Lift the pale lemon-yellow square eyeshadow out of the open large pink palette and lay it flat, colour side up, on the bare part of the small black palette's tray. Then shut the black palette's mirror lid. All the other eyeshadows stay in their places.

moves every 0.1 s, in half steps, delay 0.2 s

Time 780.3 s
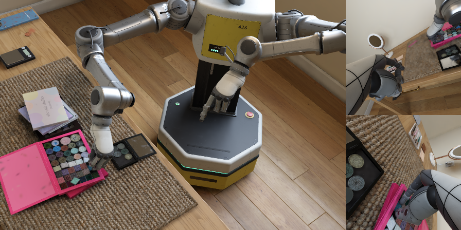C547 R454823488454588487546511412004t516536635i517564635m507547580r489543571e440784600 L553786520490598485553518583000t527415602i531382631m506456571r490459563e661728559

hold
R502498504
hold
hold
hold
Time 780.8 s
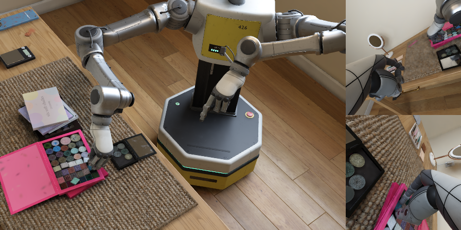C547 R454823488454588487546511412004t516536635i517565635m507547580r489543571e440784600 L553786520490598485553518583000t527415602i531382631m506456571r490459563e661728559

hold
hold
R501496502
hold
R502496504
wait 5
R502498504
hold
hold
R501496502
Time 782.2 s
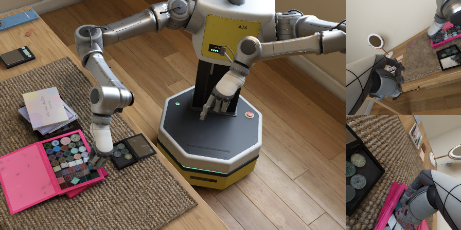C547 R454823489454588487546511412004t516536635i517565635m507547580r489543571e439784601 L553786520490598485553518583000t527415602i531382631m506456571r490459563e661728559

hold
hold
R502496504
hold
hold
R499498503
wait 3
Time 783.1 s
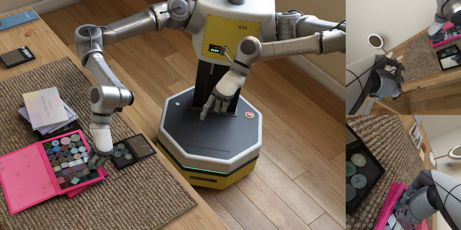C547 R453823489454588487546511412004t516536635i517565635m507547580r489543571e439784601 L553786520490598485553518583000t527415602i531382631m506456571r490459563e661728559

hold
hold
R502496504
hold
R502498504
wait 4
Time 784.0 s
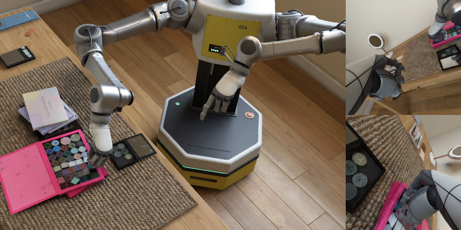C547 R453823489454588487546511412004t516536635i517565635m507547580r489543571e439784601 L553786520490598485553518583000t527415602i531382631m506456571r490459563e661728559

R501496502
hold
R502498504
R502498504
hold
R501496502
hold
hold
R502498504
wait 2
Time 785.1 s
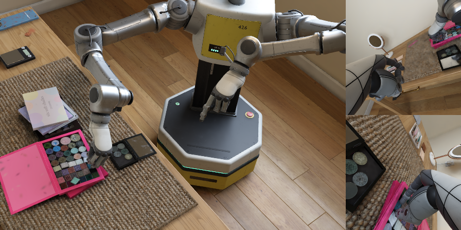C547 R453823490454588487546511412004t516536635i517565635m507547580r489543571e439784602 L553786520490598485553518583000t527415602i531382631m506456571r490459563e661728559

hold
hold
R502496504
hold
R501498502
R501498502
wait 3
R502498504
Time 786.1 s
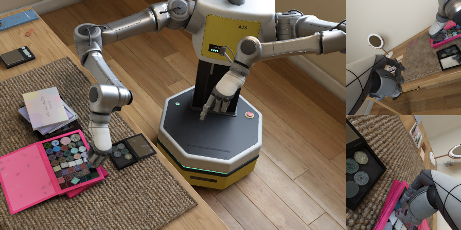C547 R452823490454588487546511412004t516536635i517565635m507547580r489543571e438784602 L553786520490598485553518583000t527415602i531382631m506456571r490459563e661728559

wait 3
R501496502
hold
R502496504
hold
hold
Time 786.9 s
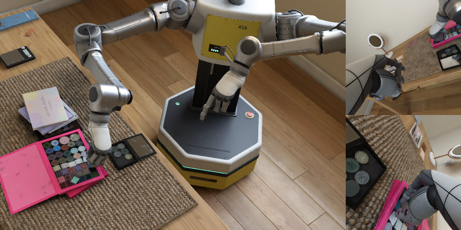C547 R452823491454588487546511412004t516536635i517565635m507547580r489543571e438784603 L553786520490598485553518583000t527415602i531382631m506456571r490459563e661728559

hold
hold
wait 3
R502496504
R502496506
hold
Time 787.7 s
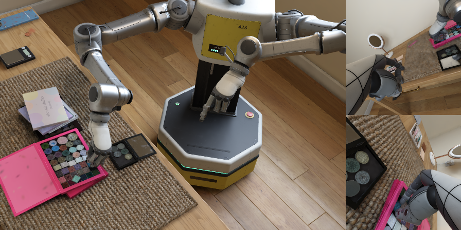C547 R452823491454588487546511412004t516536635i517565635m507547580r489543571e438784603 L553786520490598485553518583000t527415602i531382631m506456571r490459563e661728559

R502498504
hold
R503498503
hold
hold
hold
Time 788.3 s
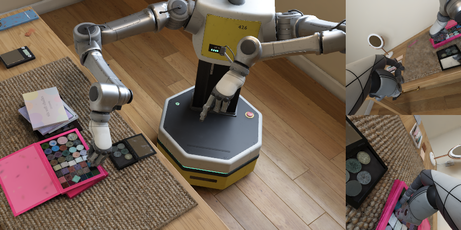C547 R452823492454588487546511412004t516536635i517565635m507547580r489543571e438784603 L553786520490598485553518583000t527415602i531382631m506456571r490459563e661728559

R501496502
hold
hold
R502498504
hold
hold
R501496502
hold
hold
R502498504
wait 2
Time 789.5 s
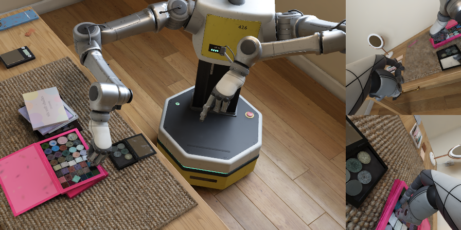C547 R452823492454588487546511412004t516536635i517565635m507547580r489543571e437784604 L553786520490598485553518583000t527415602i531382631m506456571r490459563e661728559

R501496502
hold
hold
R502498504
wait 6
R502496504
hold
hold
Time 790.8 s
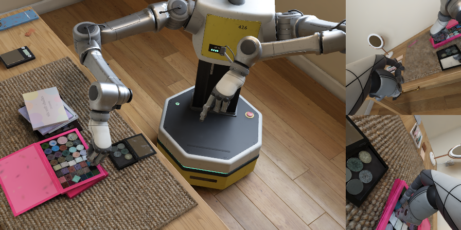C547 R452823492454588487546511412004t516536635i517565635m507547580r489543571e437783604 L553786520490598485553518583000t527415602i531382631m506456571r490459563e661728559

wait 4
R502498504
hold
hold
R501496502
hold
hold
hold
R502498504
